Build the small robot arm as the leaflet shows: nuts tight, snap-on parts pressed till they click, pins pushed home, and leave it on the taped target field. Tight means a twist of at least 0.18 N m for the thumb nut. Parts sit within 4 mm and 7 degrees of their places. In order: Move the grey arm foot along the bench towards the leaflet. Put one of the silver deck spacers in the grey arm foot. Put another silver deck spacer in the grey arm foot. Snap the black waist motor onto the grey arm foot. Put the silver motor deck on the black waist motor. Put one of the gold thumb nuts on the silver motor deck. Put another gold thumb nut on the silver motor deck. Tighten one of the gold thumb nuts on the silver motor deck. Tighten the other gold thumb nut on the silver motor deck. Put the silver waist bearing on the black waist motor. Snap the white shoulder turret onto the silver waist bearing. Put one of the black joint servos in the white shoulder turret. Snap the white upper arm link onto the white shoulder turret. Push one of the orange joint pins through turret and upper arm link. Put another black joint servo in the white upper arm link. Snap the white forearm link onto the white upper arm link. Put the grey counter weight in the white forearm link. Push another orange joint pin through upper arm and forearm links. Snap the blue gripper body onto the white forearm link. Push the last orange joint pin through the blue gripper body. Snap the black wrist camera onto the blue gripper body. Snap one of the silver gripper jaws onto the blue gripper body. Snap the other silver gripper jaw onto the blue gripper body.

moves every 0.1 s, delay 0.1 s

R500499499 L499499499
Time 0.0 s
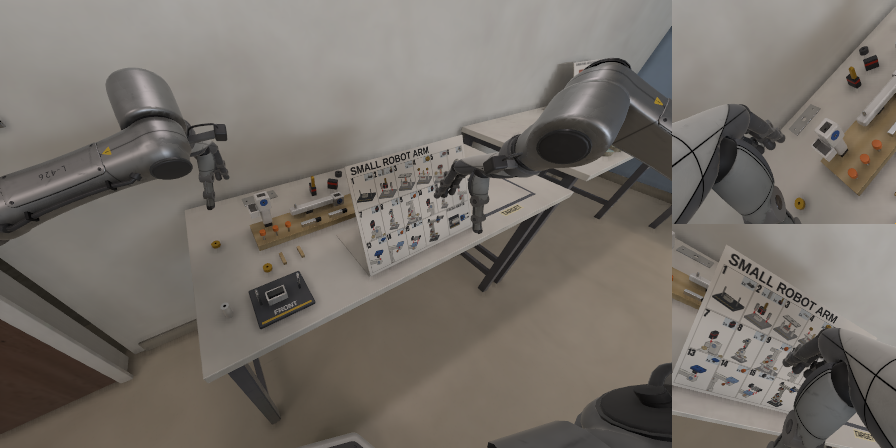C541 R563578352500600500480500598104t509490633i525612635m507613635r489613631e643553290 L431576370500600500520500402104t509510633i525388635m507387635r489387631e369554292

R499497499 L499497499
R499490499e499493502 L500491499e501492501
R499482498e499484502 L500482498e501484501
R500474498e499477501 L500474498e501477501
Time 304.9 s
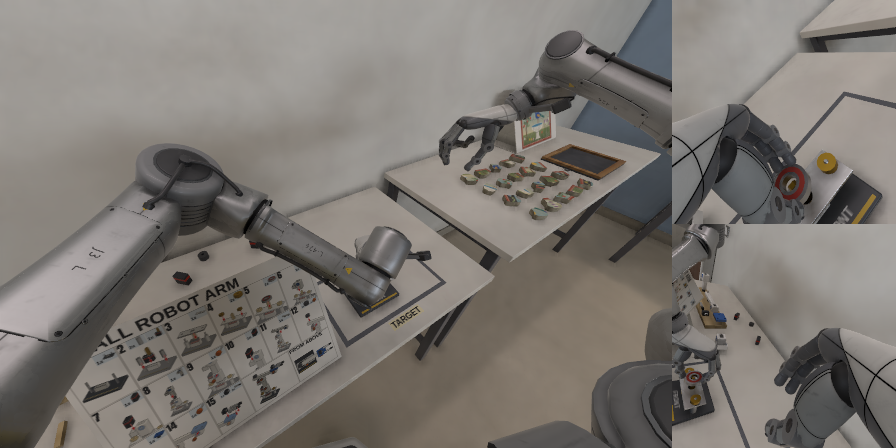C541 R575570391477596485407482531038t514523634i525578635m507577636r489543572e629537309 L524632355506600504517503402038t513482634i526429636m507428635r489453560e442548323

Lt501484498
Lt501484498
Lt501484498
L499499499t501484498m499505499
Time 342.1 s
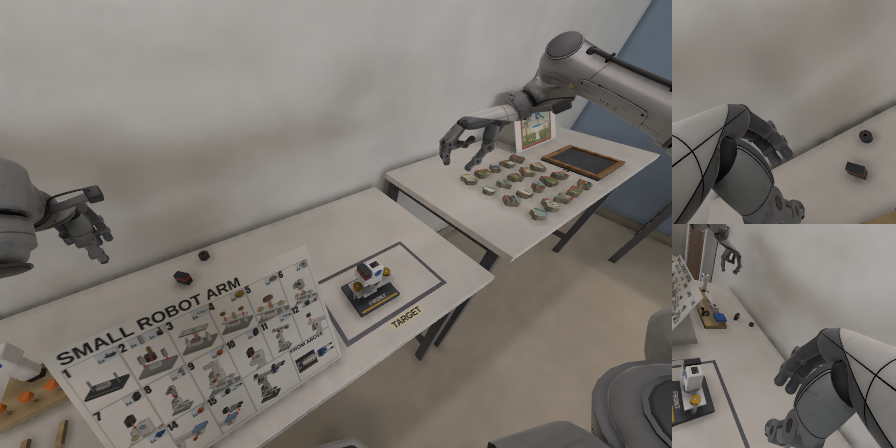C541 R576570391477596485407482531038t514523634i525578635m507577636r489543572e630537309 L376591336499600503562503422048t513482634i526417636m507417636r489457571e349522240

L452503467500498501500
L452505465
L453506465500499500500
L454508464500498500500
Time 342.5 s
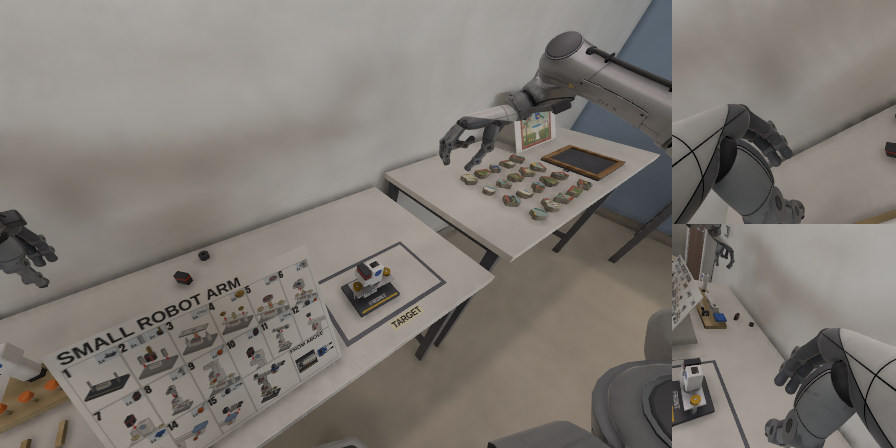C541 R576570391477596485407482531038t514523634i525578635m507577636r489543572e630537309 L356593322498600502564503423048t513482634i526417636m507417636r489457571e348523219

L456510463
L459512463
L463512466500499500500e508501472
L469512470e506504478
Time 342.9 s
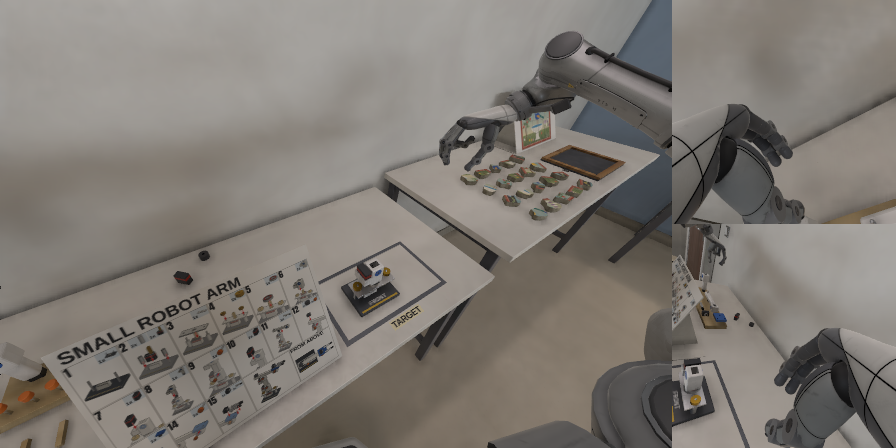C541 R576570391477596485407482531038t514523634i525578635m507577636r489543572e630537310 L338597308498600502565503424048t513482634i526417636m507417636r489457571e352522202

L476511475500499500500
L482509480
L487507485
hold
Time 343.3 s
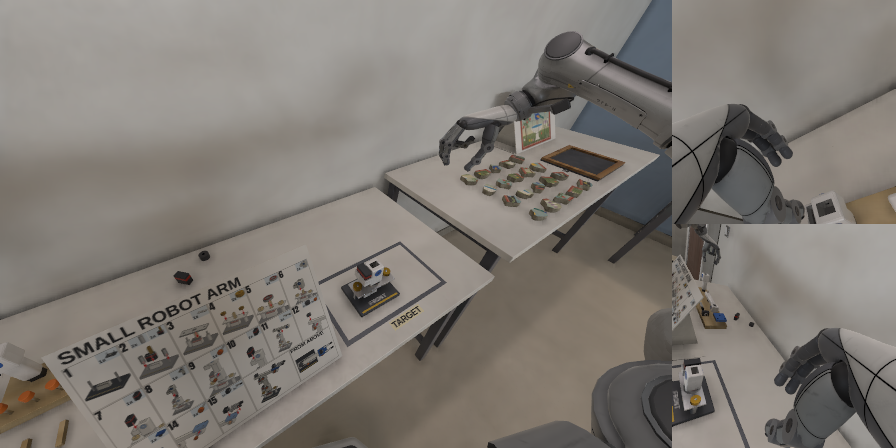C541 R576570391477596485407482531038t514523634i525578635m507577636r489543572e630537310 L328602299499600502566503425048t513482634i526417636m507417636r489457571e354523194

L499500497
hold
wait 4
L501500500
hold
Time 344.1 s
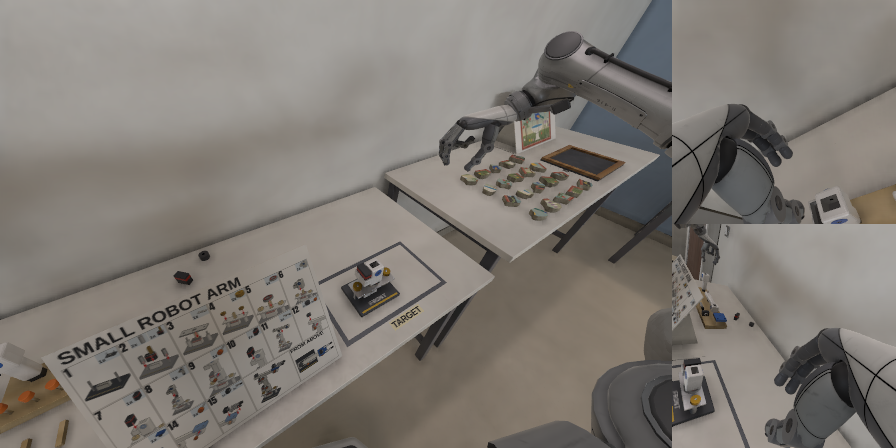C541 R576570391477596485407482531038t514523634i525578635m507577636r489543572e630537310 L328602298498600502566503425048t513482634i526417636m507417636r489457571e355523193

hold
hold
B496502496
B485508486
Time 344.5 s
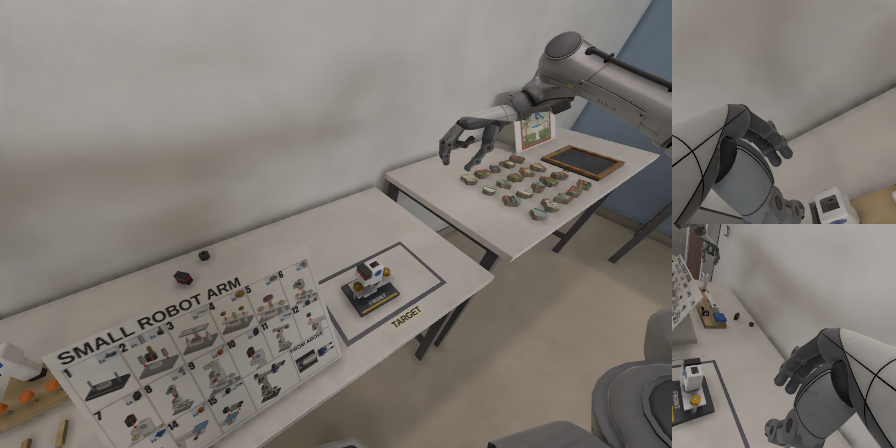C541 R576570391477596485407482531038t514523634i525578635m507577636r489543572e630537310 L328603298498600502566503425048t513482634i526417636m507417636r489457571e355523193

B471517474
B459524463
B453528457
B452528456
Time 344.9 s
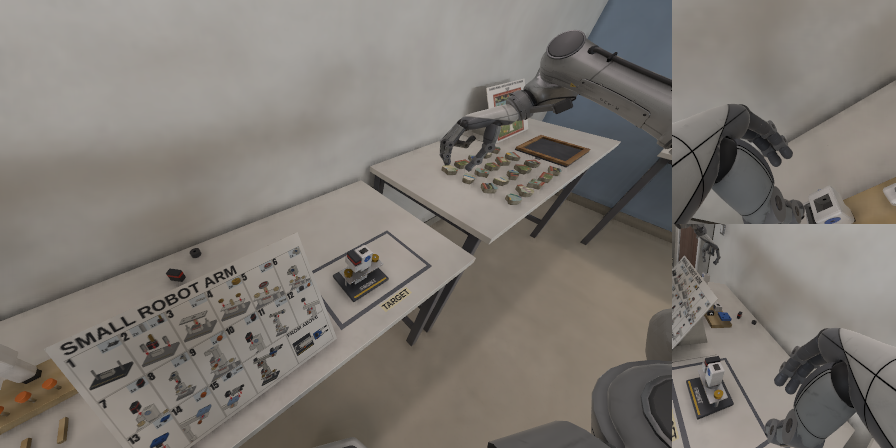C541 R576570390477596485407482531038t514523634i525578635m507577636r489543572e629537313 L328602297498600502566503425048t513482634i526417636m507417636r489457571e356523192

B457525461
B468519470
B482511483
hold
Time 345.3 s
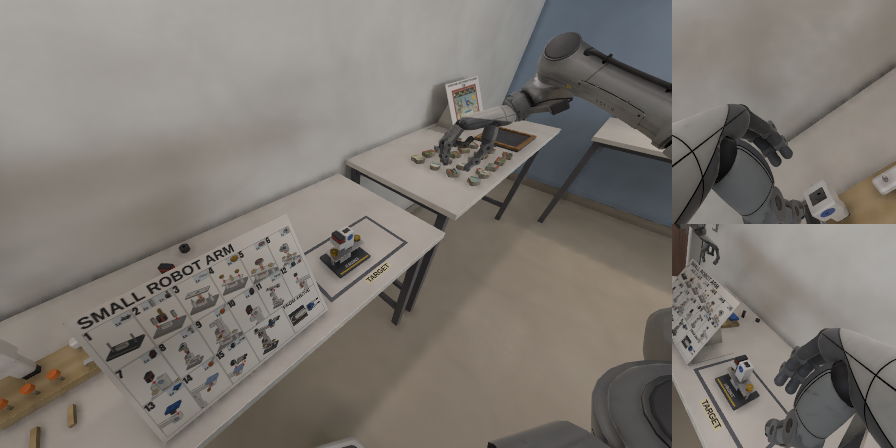C541 R576570392477596486407482531038t514523634i525578635m507577636r489543572e630538314 L328603299499600502566503425048t513482634i526417636m507417636r489457571e355523195

hold
hold
hold
hold
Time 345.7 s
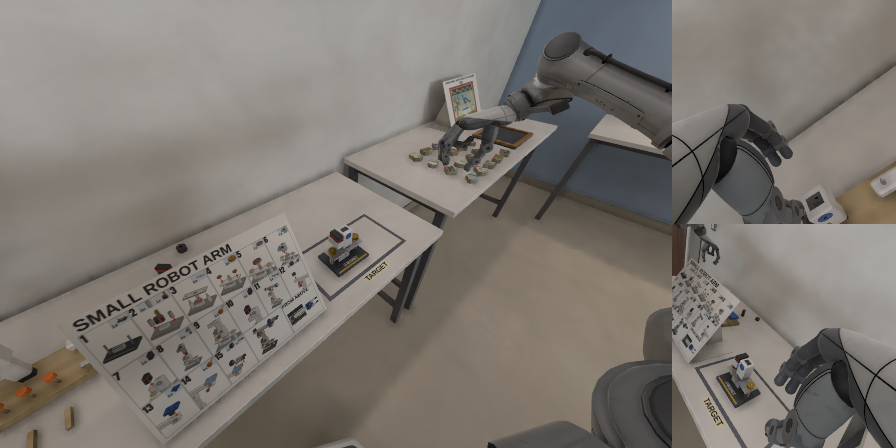C541 R576571391477596485407482531038t514523634i525578635m507577636r489543572e629537309 L328603298498600502566502425048t513482634i526417636m507417636r489457571e354523193

hold
hold
hold
hold
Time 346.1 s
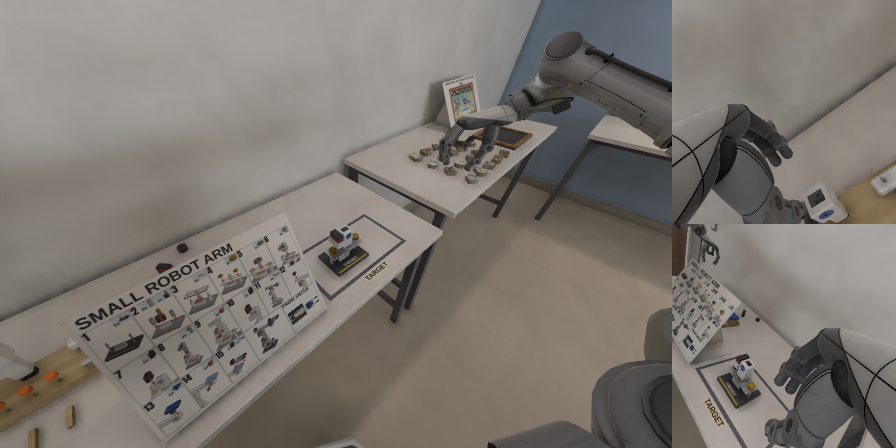C541 R576570391477596486407482531038t514523634i525578635m507577636r489543572e630537310 L328603298498600502566503425048t513482634i526417636m507417636r489457571e355523193

hold
L501507497
L501515496
L501518498
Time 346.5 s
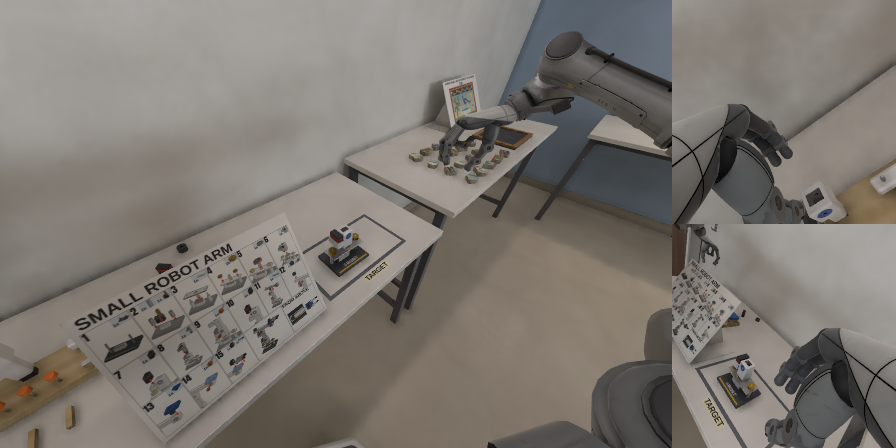C541 R576570391477596486407482531038t514523634i525578635m507577636r489543572e630537310 L328605297498600502566503425048t513482634i526417636m507417636r489457571e354523193

L500516499
L500509499500500500500
L500503498
hold
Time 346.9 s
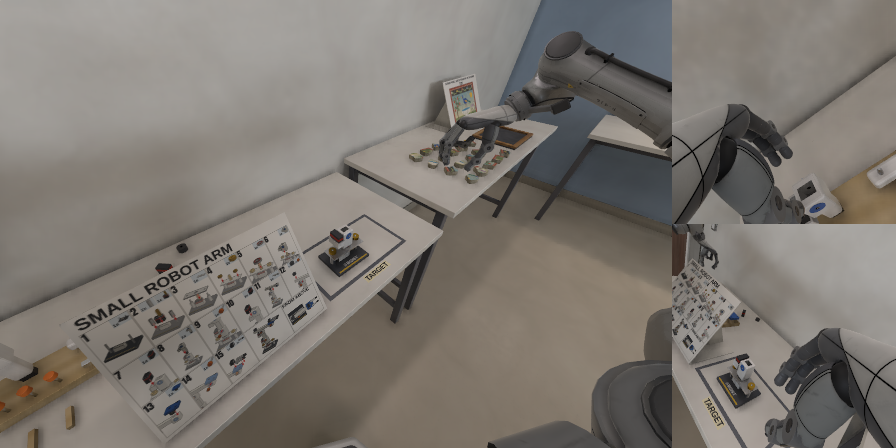C541 R576570391477596485407482531038t514523634i525578635m507577636r489543572e630537309 L328610297498600502566502425048t513482634i526417636m507417636r489457571e354523195

hold
L501510499
L500521500
L500528500500499500500
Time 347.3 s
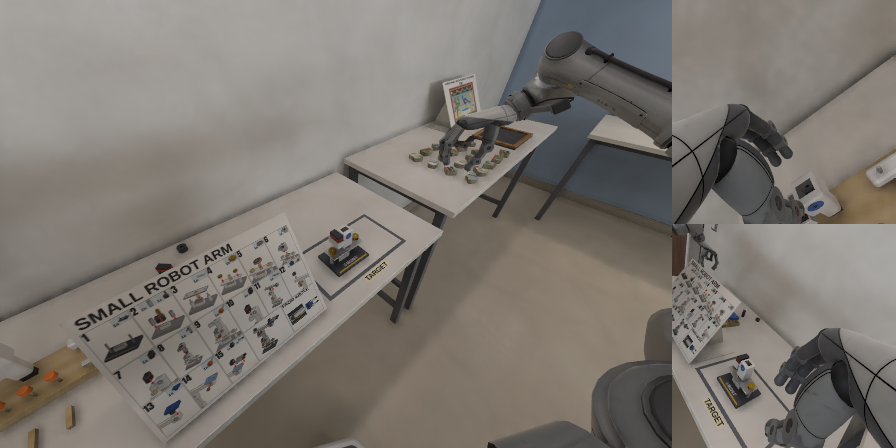C541 R576570391477596486407482531038t514523634i525578635m507577636r489543572e630537310 L328613297498600502566502425048t513482634i526417636m507417636r489457571e353523196

L500527499
L501523498
L501517498t500497500i500502500m500503500
L501509499500501500500t501494500i500506500m500506500
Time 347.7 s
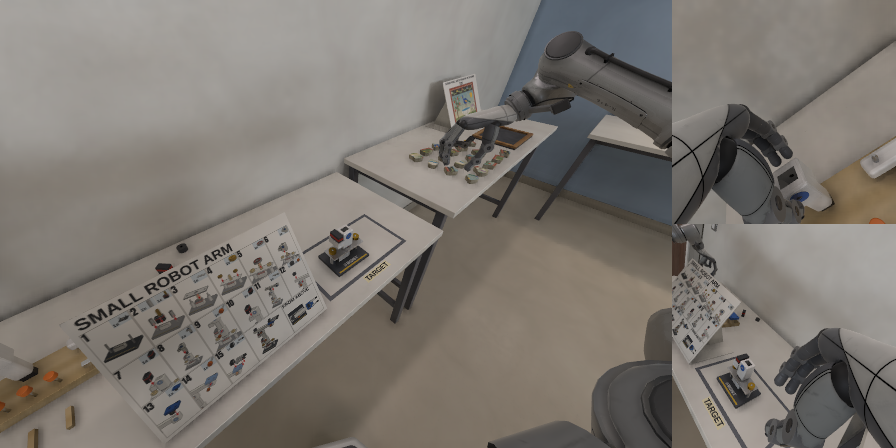C541 R576570391477596485407482531038t514523634i525578635m507577636r489543572e630537309 L328623297498600502567502426048t513482634i526417636m507417636r489457571e351525202

L500503499
Lt501495500i500506500m500506500
Lt501495500i500506500m500506500
Lt500499500i500506500m500506500
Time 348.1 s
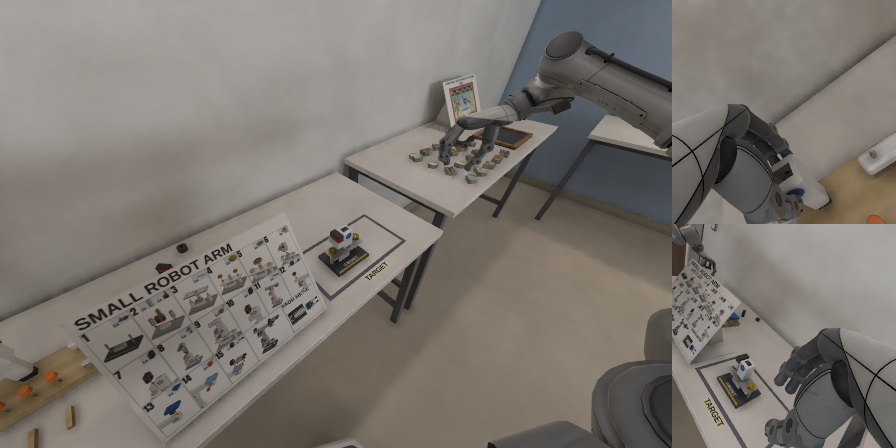C541 R576570391477596486407482531038t514523634i525578635m507577636r489543572e630537309 L328625297498600501566502425036t514476634i526424636m507424636r489457571e350525204

Lt501493498i499503499m500503498
Lt502480495i499507498m500507497r500499498
L500498499t503468490i498512496m499512494r500500497
L500493499t503468490i498515496m499515495r500500497
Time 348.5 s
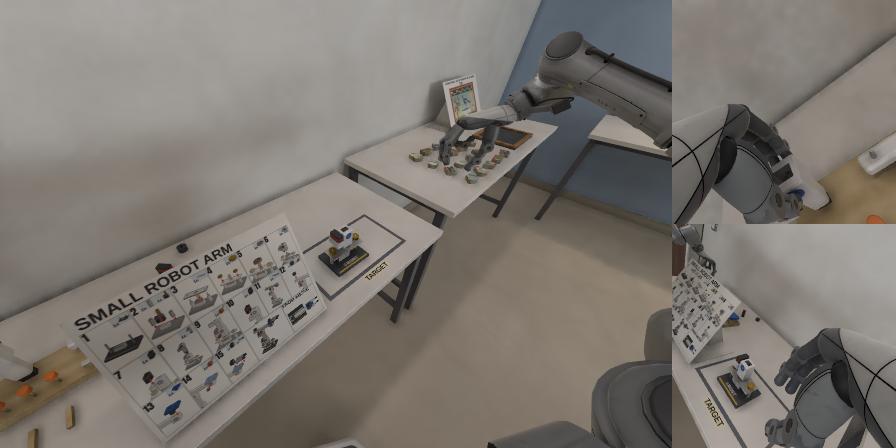C541 R576570391477596485407482531038t514523634i525578635m507577636r489543572e630537309 L328625297498600501566502425033t514474634i526425635m507425635r489456570e351525204

L500488499t503469490i498516496m499516494r500500497
L501482499t502477494i499512497m500512496r500500497
L501479499t502478494i499511497r500500497
L501479500t502475493i499512497m499513496r500499497
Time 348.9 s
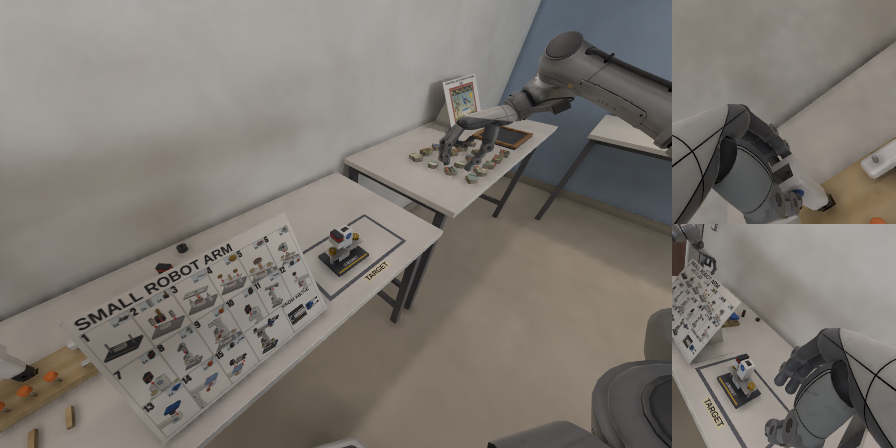C541 R576570391477596485407482531038t514523634i525578635m507577636r489543572e630537309 L328620297498600502566502425032t515474634i526426635m507426635r489456566e351524201

L500481499t502471491i498514496m499514495r500499497
L500488499t503468490i498515496m499516494r500499497
Lt503469490
Lt503469490r500499498
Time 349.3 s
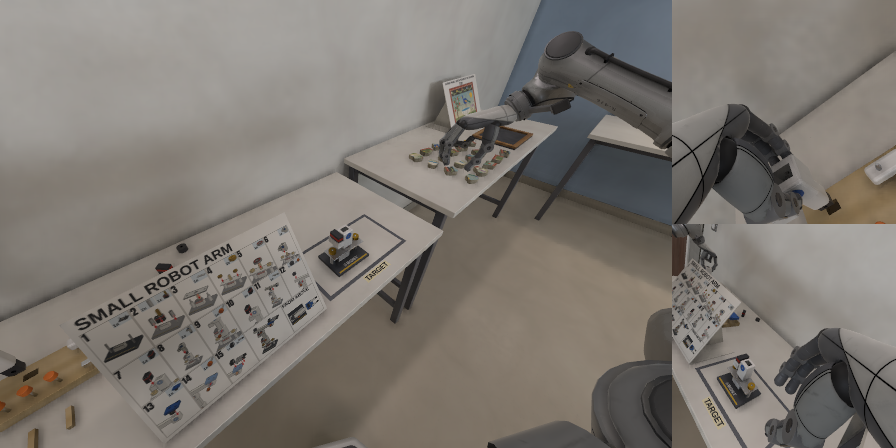C541 R576570391477596485407482531038t514523634i525578635m507577636r489543572e630537310 L328614297498600502566502425032t515474634i526426635m507426636r489455562e353523198

Lt503469490
L501497500t503469490r500499499
L504489503t503469490r499499499
L510479507t503469490
L522477517500499500500t503469490
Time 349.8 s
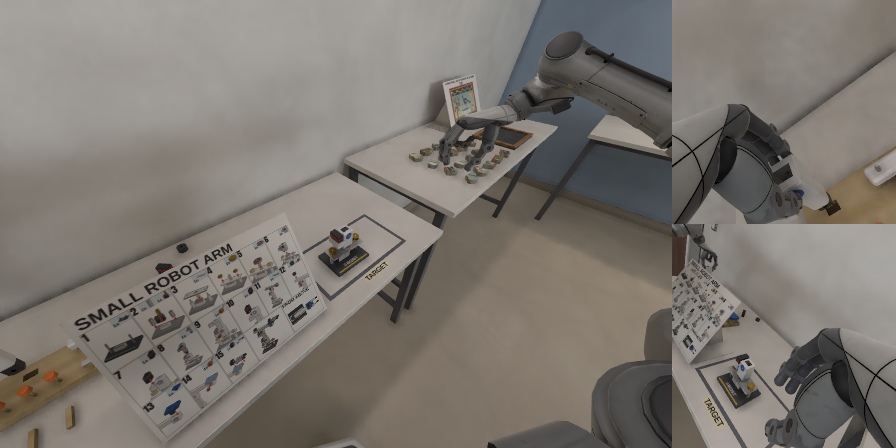C541 R576570391477596485407482531038t514523634i525578635m507577636r489543572e630537310 L329613298498600502566502425032t515474634i526426635m507426636r489454560e353523198

L534481527t502469490
L541486534t502469490
L544488536t502469490
L545489537t502469490
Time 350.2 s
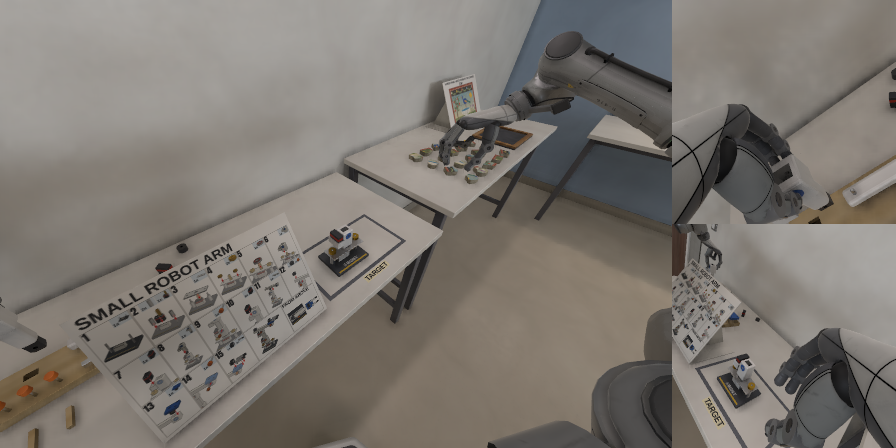C541 R576570391477596486407482531038t514523634i525578635m507577636r489543572e630537310 L340605308498600501567502426031t515474634i526426635m507426635r488454560e351523204

L545490537t502469490
L545492536t502469490
L546493537t502469490e497500554
L545493537t502469490e502497558
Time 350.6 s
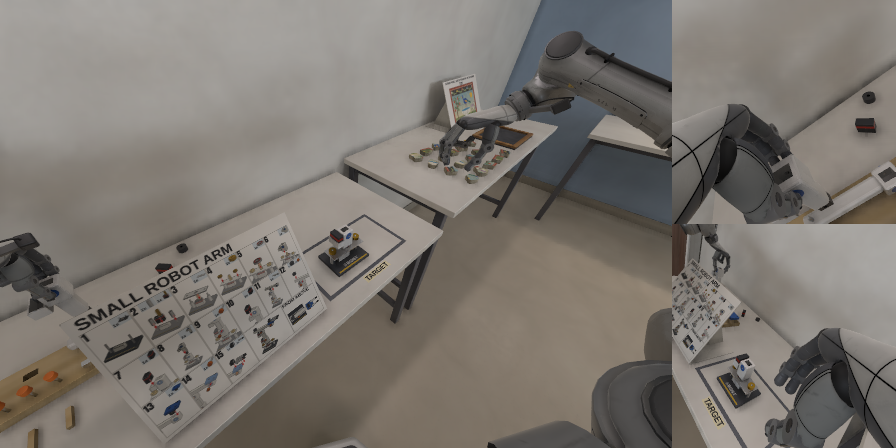C541 R576570391477596486407482531038t514523634i525578635m507577636r489543572e630537309 L359602323498600501567502426031t515474634i526426635m507426636r488454560e348524222

L544492537t502469490e505496558
L544493536t502469490e508498557
L545494536t502469490e512499558
L546494536t502469490e517498559
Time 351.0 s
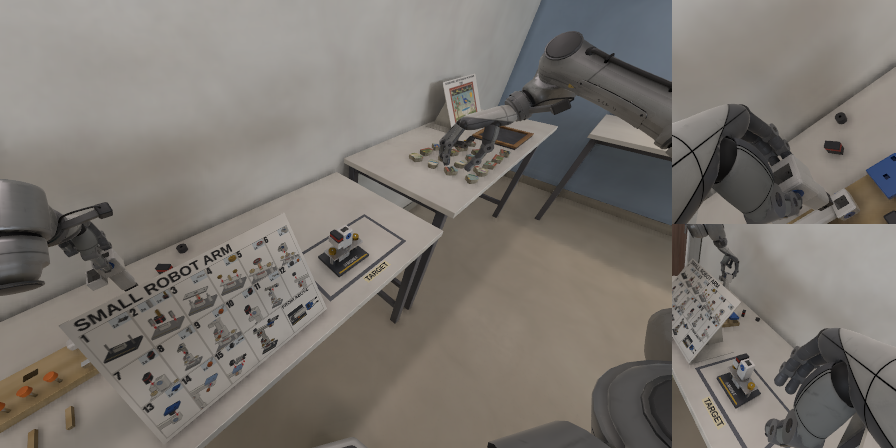C541 R576571391477596485407482531038t514523634i525578635m507577636r489543572e630537309 L377599338498600501567502426031t515474634i526426635m507426636r488454560e349523244

L545494536501500500500t502469490e520498557
L545493536t502469490e524498555
L546494535t502469490e527499554
L547493534t502469490e531499552
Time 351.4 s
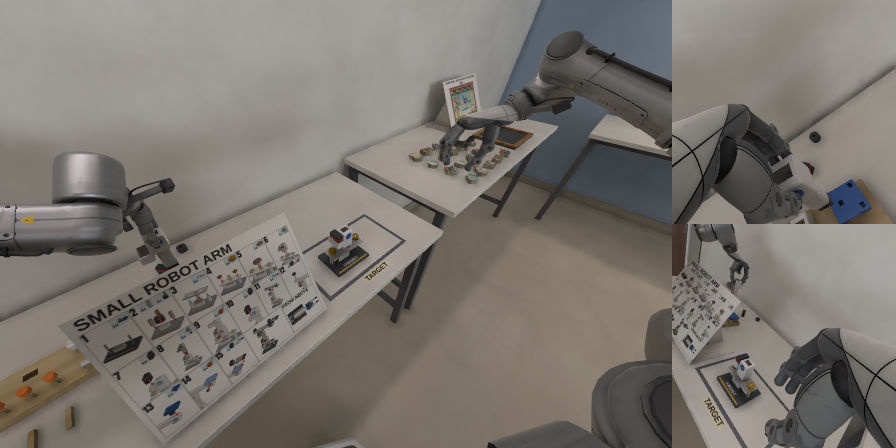C541 R576570391477596486407482531038t514523634i525578635m507577636r489543572e630537309 L395597354498600502567502426031t515474634i526426635m507426635r488454560e357522267

L547493533t502469490e533499549
L547493532t502469490e536500546
L547493531t502469490e538500543
L548493530t502469490e540501541
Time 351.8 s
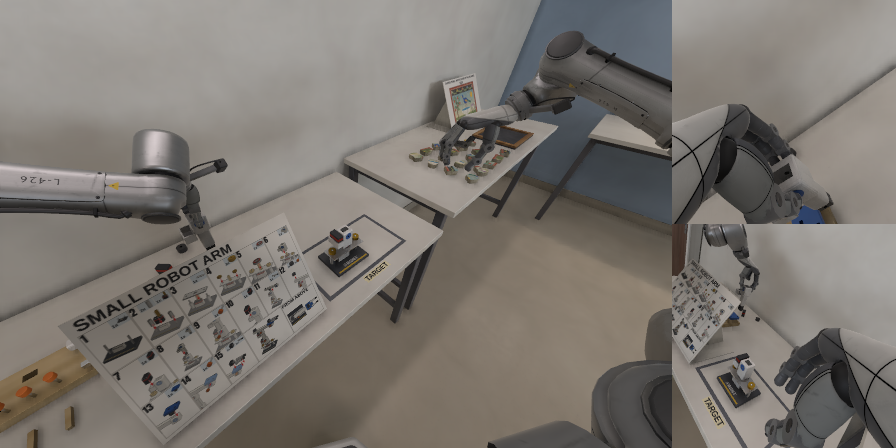C541 R576571391477596485407482531038t514523634i525578635m507577636r489543572e630537309 L415595368498600502567502426031t515474634i526426635m507426636r488454560e370521287

L549491529501500499500t502469490e542500538
L550492526t502469490e544501535
L551491524t502469490e547502533
L552490522501500500500t502469490e548502530
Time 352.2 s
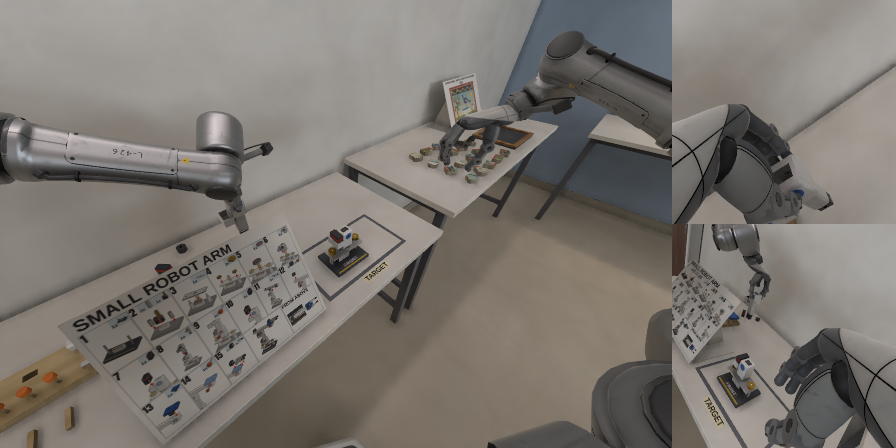C541 R576571391477596485407482531038t514523634i525578635m507577636r489543572e630537308 L435592380499600501567502426031t515474634i526426635m507426636r488454560e387521302

L553490520t502469490e550502527
L554489516t502469489e551500523
L555489511t502469489
L555487505t502469490
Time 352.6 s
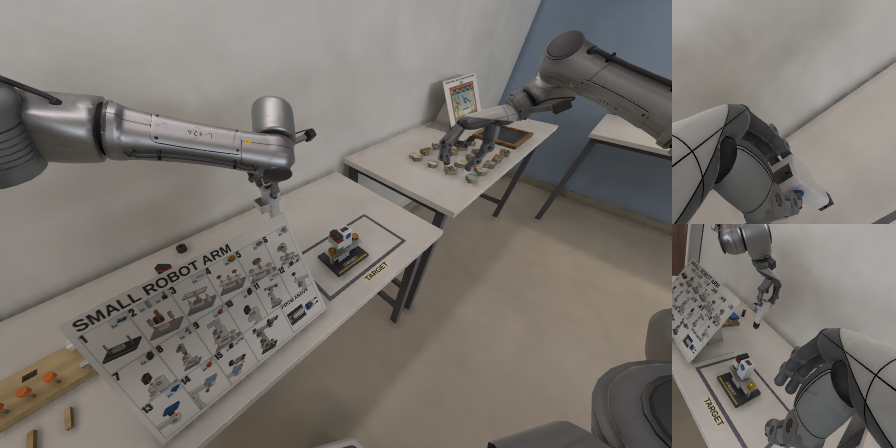C541 R576571390477596485407482531038t514523634i525578635m507577636r489543572e630537308 L457589389499600501568502426031t515474634i526426635m507426636r488454560e406521313

L556487500t501469490
L556487496t501469490e551498510
L557488495t501469490e552498507
L555490494t501469490e552501505
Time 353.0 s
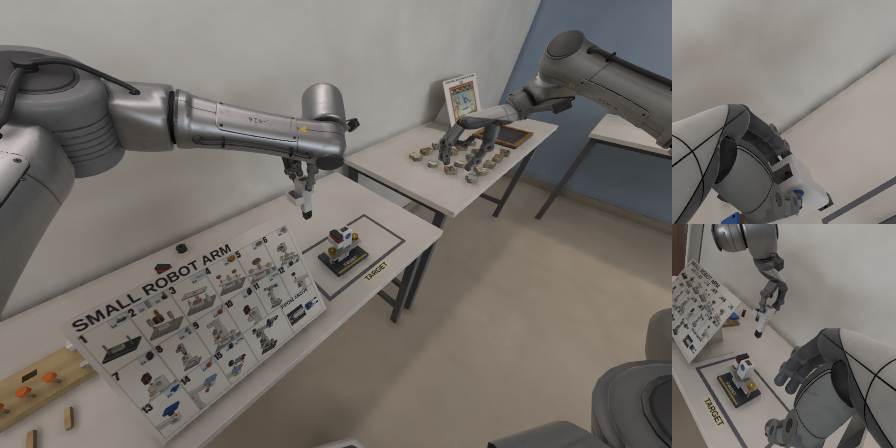C541 R576570390477596485407482531038t514523634i525578635m507577636r489543572e630537308 L480584390499600502568502426031t515474634i526426635m507426636r488454560e426520318

L551494495t501469490e551505504
L538503496501499500500t501469490e539509502
L525511497t501469490e528511502
L511517497500500499500t501469490
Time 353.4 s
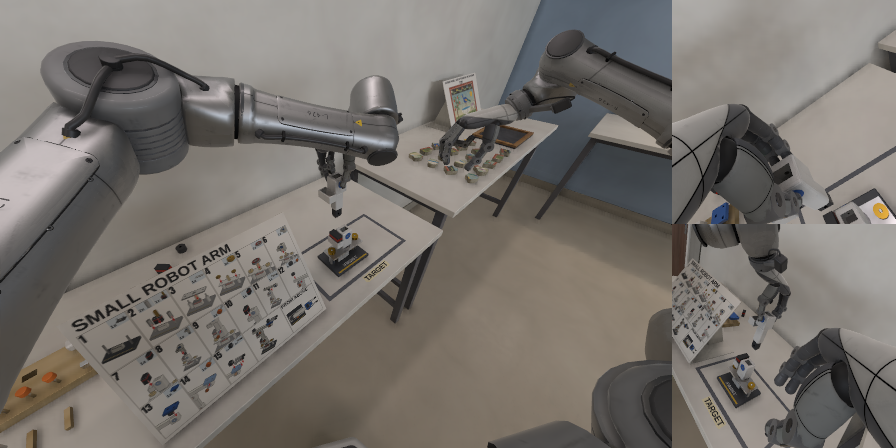C541 R575570390477596485407482531038t514523634i525578635m507577636r489543572e629537308 L501582389498600502568503427031t515474634i526426635m507426636r488454560e444520319

L503516498t501469490
L499510499t501469490
Lt501469490
L499499498t501469490
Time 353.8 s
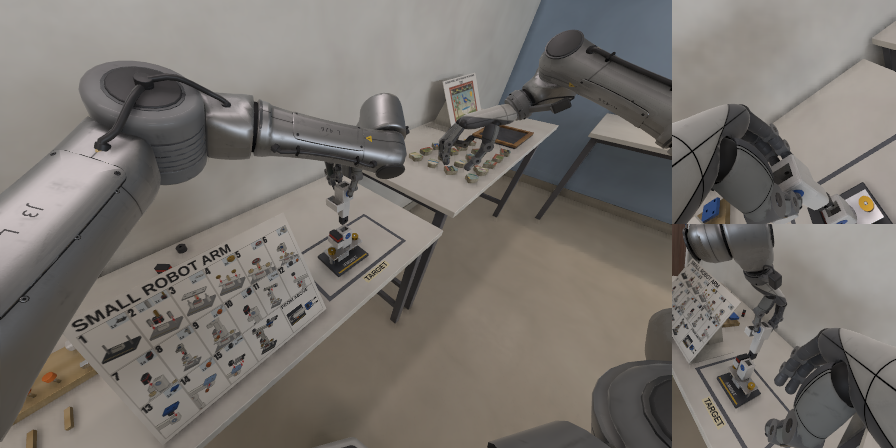C541 R575570390477596485407482531038t514523634i525578635m507577636r489543572e629537308 L504588389499600502568502427031t515474634i526426635m507426636r488454560e447524320

Lt501469490
Lt501469490
Lt501469490
L498499498t501469490
L497498498t501469490
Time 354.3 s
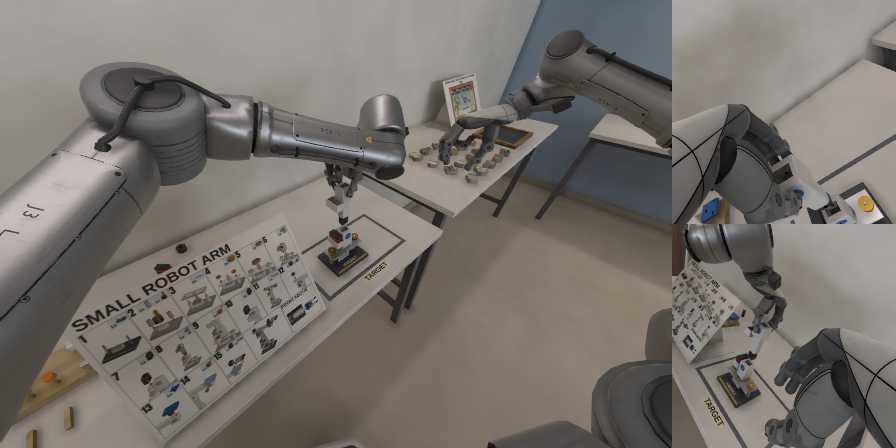C541 R575570390477596485407482531038t514523634i525578635m507577636r489543572e629537308 L504589389499600502568502427031t515474634i526426635m507426636r488454560e447524320

Lt501469490
Lt501469490
L499499498t501469490
Lt501469489
L500501498t501469489
L502505498t501469490
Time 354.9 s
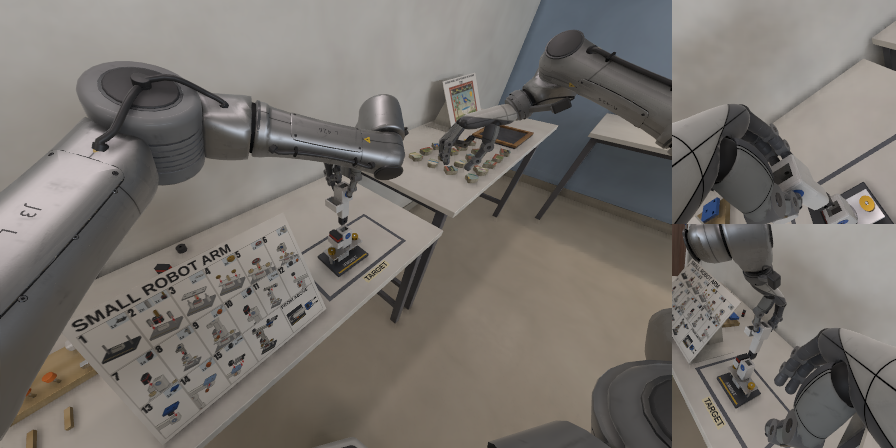C541 R575570390477596485407482531038t514523634i525578635m507577636r489543572e629537308 L504589389499600502568502427031t515474634i526426635m507426636r488454560e446524320

L503508497499500501500t501470490
L501509498t501470490
L500508498500500500500t501470490
L499507499t500469490
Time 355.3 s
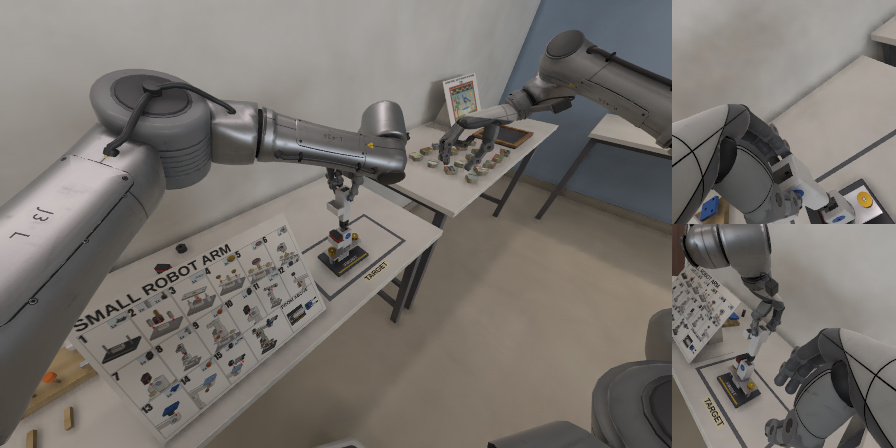C541 R575570390477596485407482531038t514523634i525578635m507577636r489543572e629537308 L505592388498600501568502427031t515474634i526426635m507426636r488454560e448526320

L499505498t500469490
L499505498t500470490
L499503498t500470490
L499501499t500470490
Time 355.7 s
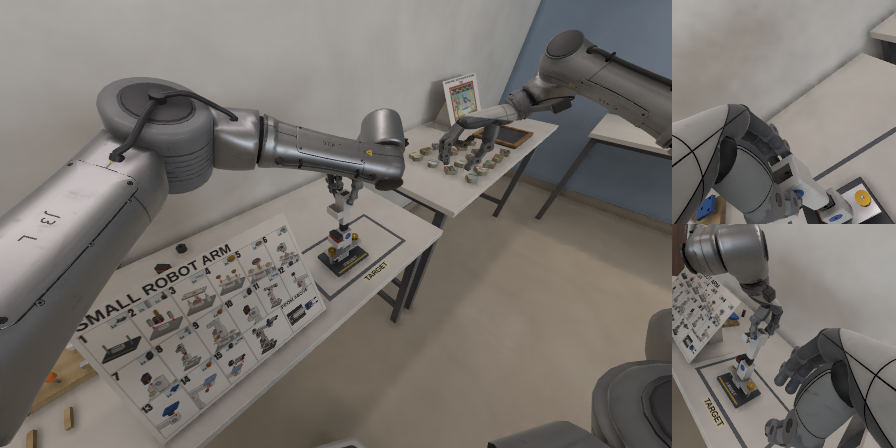C541 R575570390477596485407482531038t514523634i525578635m507577636r489543572e629537308 L505595388498600501568502427031t515474634i526426635m507426636r488454560e448528321

Lt500470490
Lt500470490
Lt500470490
L499502498t500470490
L499508498t500470490
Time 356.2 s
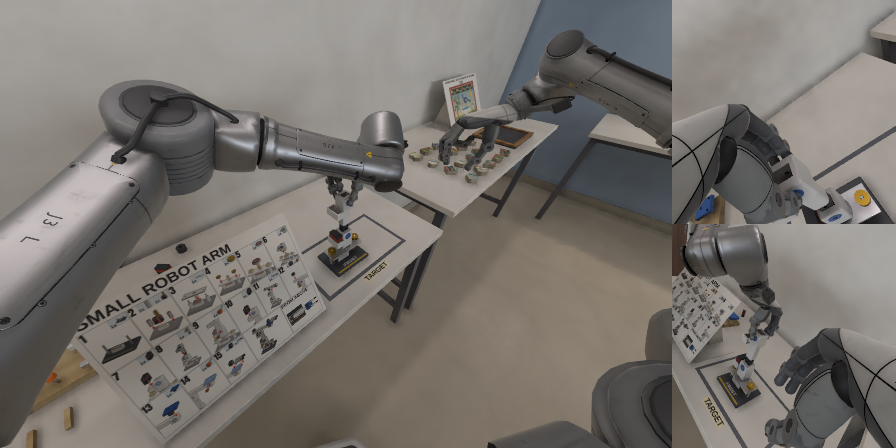C541 R575570390477596485407482531038t514523634i525578635m507577636r489543572e629537308 L505595388499600501568502427031t515474634i526426635m507426636r488454560e448528321

L499512498t500470490
L499511499t500470490
L499509499t500470490
L499507498t500470490
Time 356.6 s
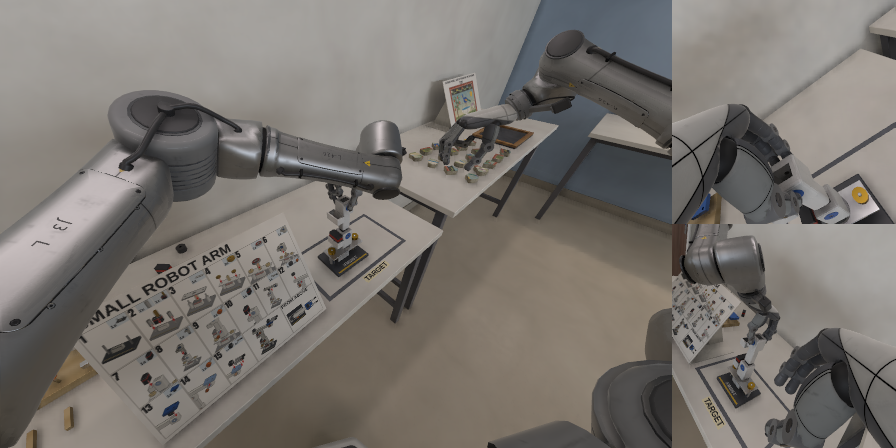C541 R575570390477596485407482531038t514523634i525578635m507577636r489543572e629537308 L505600388499600501568502427031t515474634i526426635m507426636r488454560e448531321

L499506498t500470490
L499506498t500470490
L499507499t500470490
L499508499t500470490
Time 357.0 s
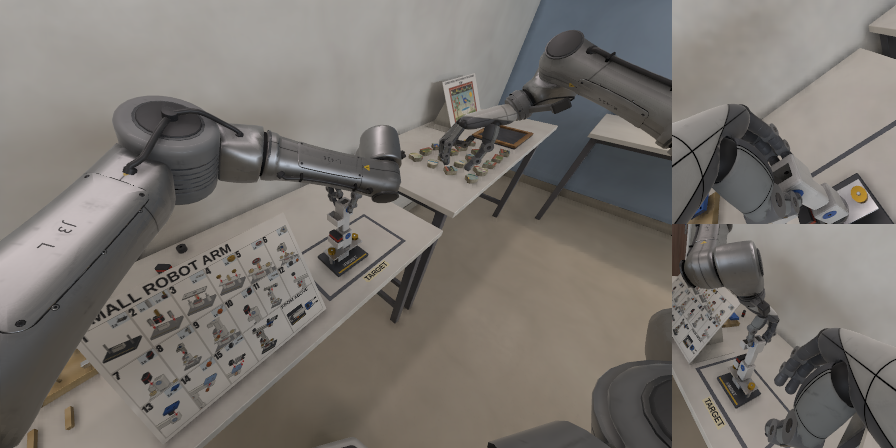C541 R575570391477596486407482531038t514523634i525578635m507577636r489543572e629537309 L505602389499600502568502427031t515473634i526426635m507426635r488454560e448532322

L499506499t500470490
L499502498t500470490e505500500
L499499498t500470490
L499496499t500470490
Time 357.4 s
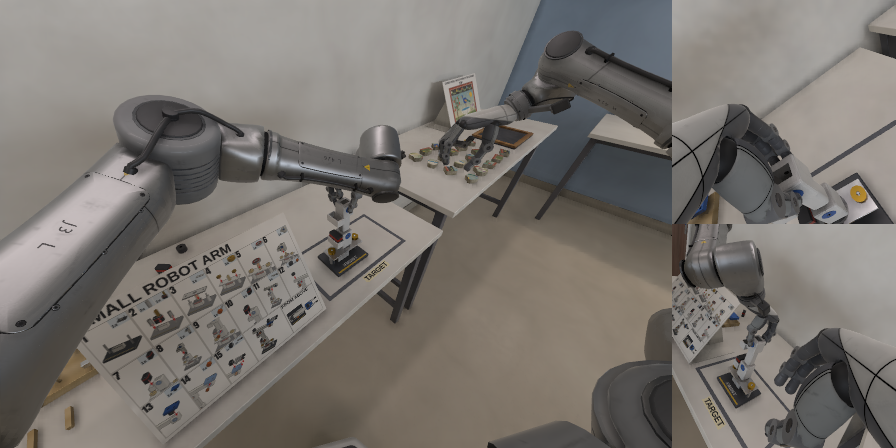C541 R575571391477596485407482531038t514523634i525578635m507577636r489543572e629537309 L505602389499600501568502427031t515474634i526426635m507426635r488454560e448532322

L499495498t500470490
L499495498t500469490
Lt500469490
Lt500469490
Lt500469489m499515494
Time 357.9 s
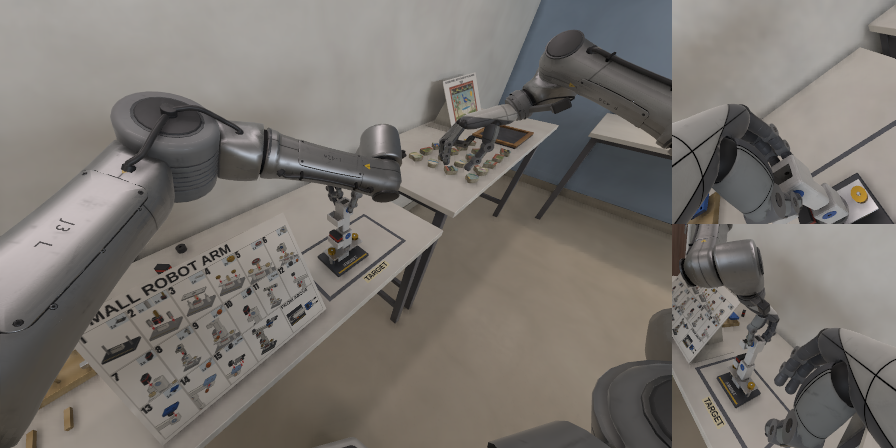C541 R575570390477596485407482531038t514523634i525578635m507577636r489543572e629537308 L505601388498600501568502427031t515474634i526427635m507426635r488454560e448531321

Lt499484496i499508498m500508497
Lt500500501i500501500m500501500
Lt500501500i500499500m500499500
hold
Lt500499499i500499500m500499500
Lt500500499i500499500m500499500
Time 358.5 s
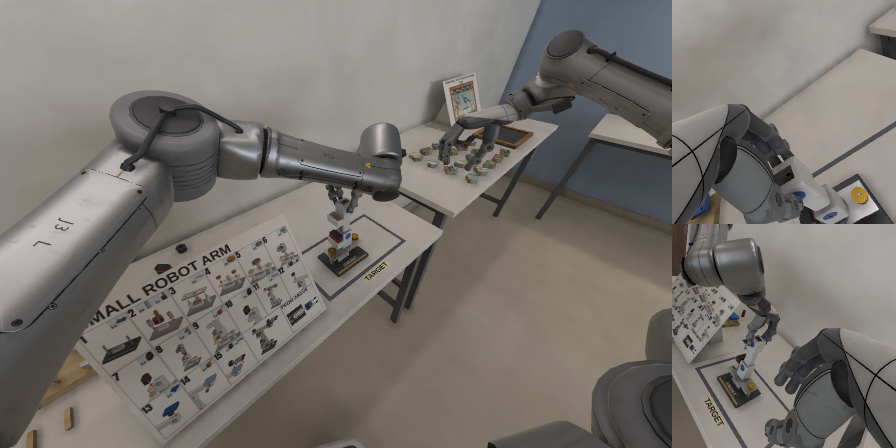C541 R575570390477596485407482531038t514523634i525578635m507577636r489543572e629537308 L505600388499600502568502427036t514477635i526425636m507424636r488454560e448531321

Lt499504500i500495500m500495500r500500501
Lt499506499i500493499m500493499r500502505
Lt499504500i500495500m500495500r501503507
Lt500501500r501503507
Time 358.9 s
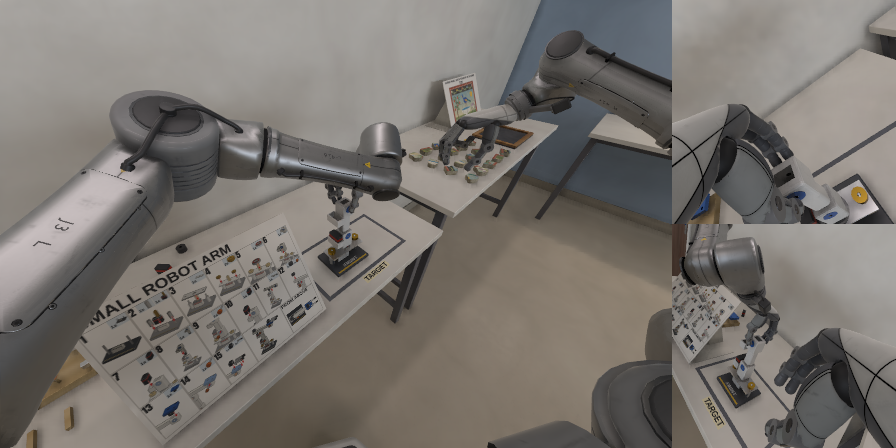C541 R575571390477596485407482531038t514523634i525578635m507577636r489543572e629537308 L505600388499600501568502427046t513481634i526419635m507418635r488455563e448531321

L499492498r501501506
L499480498500501500500m500501500r500500504
L495466498500505500500t501496500i500504499m500504499r500500503
L488456496500510500500t501493500i500506499m500506499e481473495
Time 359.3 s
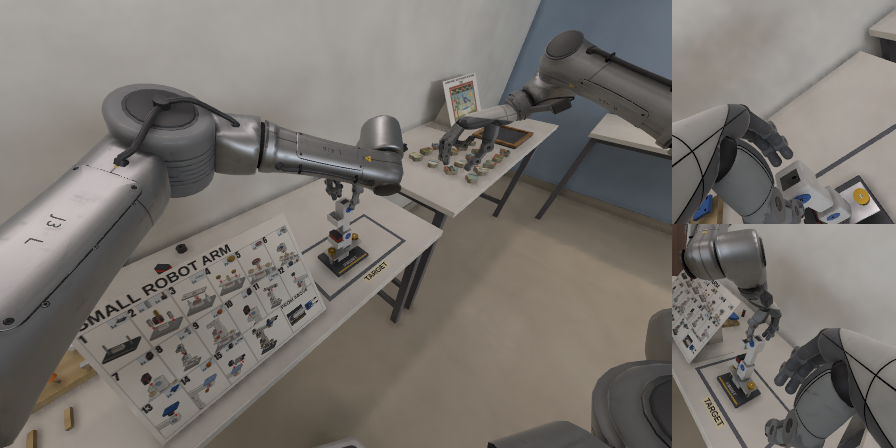C541 R575571390477596485407482531038t514523634i525578635m507577636r489543572e629537308 L505596388498600501567502426047t513481634i526418636m507418636r489457570e447529321

L478452493500514500500t502490500i500505500m500506500r500500501e466468492
L468453490500516500500t501496500i500504500m500505500
L460457488500517500500t500497500i500504500m500505500
L455460487500517500500t500501500i499500500m500501500
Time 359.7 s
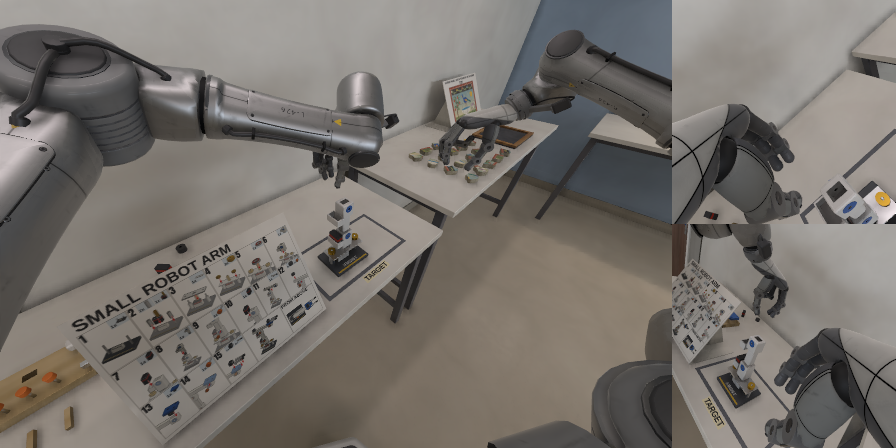C541 R575570390477596485407482531038t514523634i525578635m507577636r489543572e629537308 L495577386498600502551503414032t515473634i526425635m507425635r489457571e434517318

L453465486499518500500t500492499i499503500m500503499r500500499
L452467486499518500500t500500501i500500501m500501500r500499500e442486476
L450470486499519500500t500498500i500501500e442489472
L448471486499519500500t501488497i499507498m499507498r500500498e443493469
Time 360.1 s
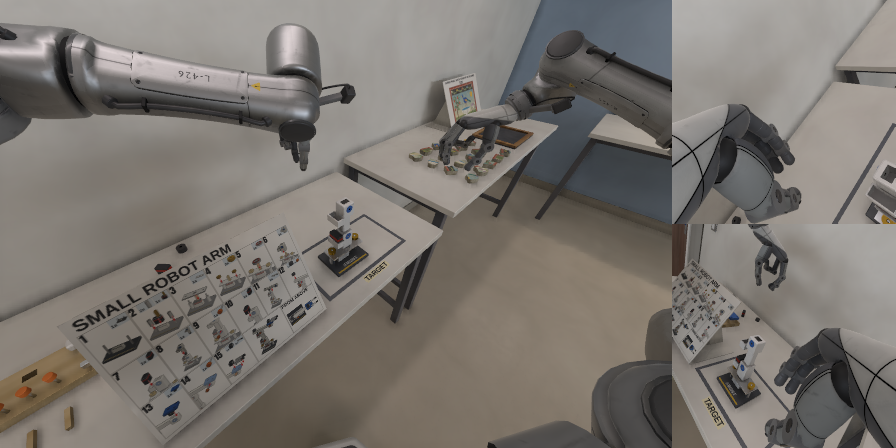C541 R576570390477596485407482531038t514523634i525578635m507577636r489543572e630537308 L477563380499600503528503404027t515470634i525426636m507428635r489456571e409509309

L446475487499519499500t500500499i500502500m500501500r500501500e444500467
L444479488500520499500t499503501e448503465
L443486489500520500500r500500501
L443491490500520500500m500498501
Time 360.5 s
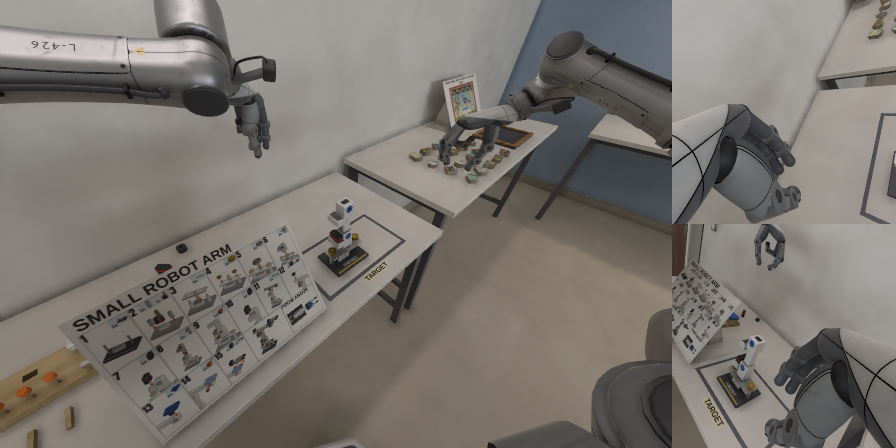C541 R576570391477596485407482531038t514523634i525578635m507577636r489543572e630537309 L455553376500600503499503400024t515469634i525429636m507429635r489457571e386507295

L443499491499520500500
L443507492499520500500
L445515490500519500500e470517470
L449520486500520499500e472516468
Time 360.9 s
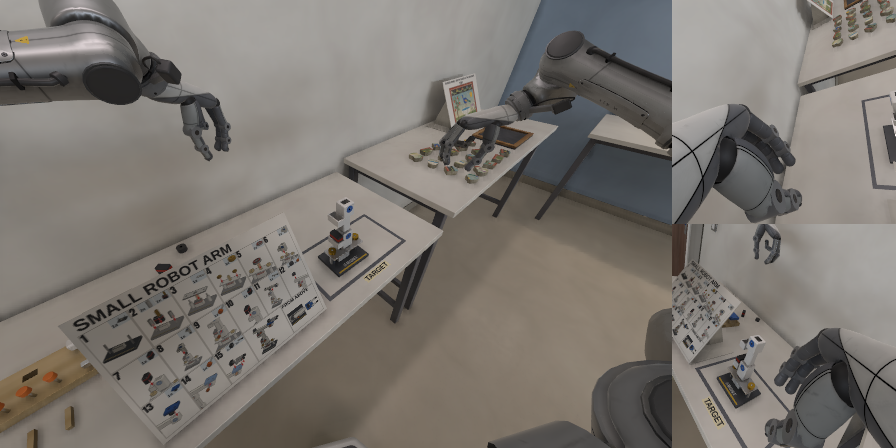C541 R576570391477596485407482531038t514523634i525578635m507577636r489543572e630537309 L432554373500600503471503404026t515471635i526428636m507428636r489457571e368513280

L453523479500520499500
L456525474500520500500
L460527469500520500500
L464529467499520500500
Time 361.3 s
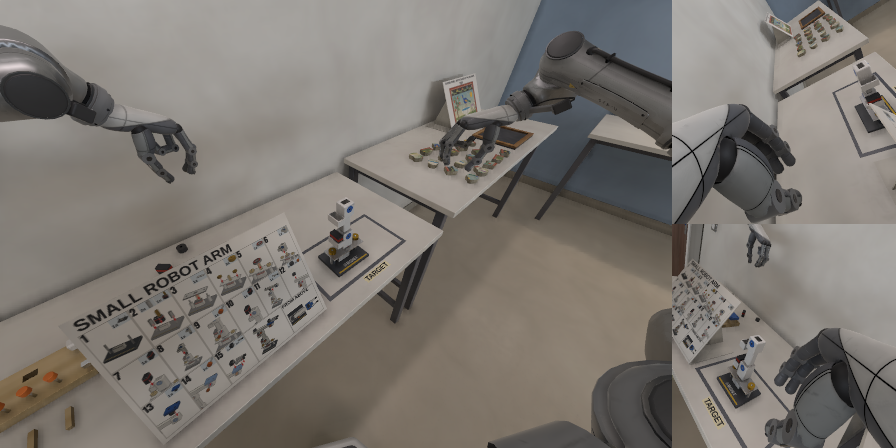C541 R576571391477596485407482531038t514523634i525578635m507577636r489543572e630537309 L414564364501600503445504416026t515471635i526428636m507428636r489457571e357519266

L467530465499520500500
L469530463499520500500
L470530461499521500500
L471530460499521500500
